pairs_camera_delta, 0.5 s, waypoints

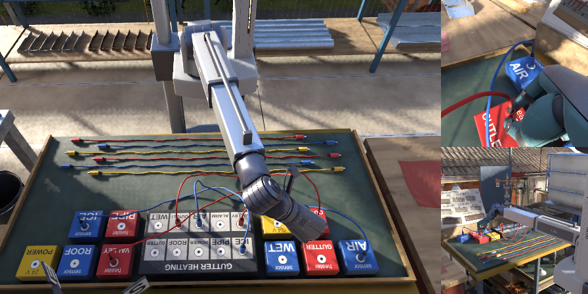R 252 193 840, 35 15 92, 72 59 -37, 0, tips 15 41 120, 16 63 122, 7 32 70, -8 29 64, -17 31 56. Base. Camera 849, 0 -64 -77

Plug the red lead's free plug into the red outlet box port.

position x=+0 y=+2 z=+4 rotation rx=-4.7 ry=-2.4 rz=+1.3 thumb thumb_x=+2 thumb_y=+15 thumb_z=-6 index index_x=+3 index_y=-20 index_z=-6 middle middle_x=+0 middle_y=+0 middle_z=+0 ring ring_x=+0 ring_y=+0 ring_z=-2 little little_x=+1 little_y=+0 little_z=+1 | base forward=+0 left=+0 turn_left=+0.0
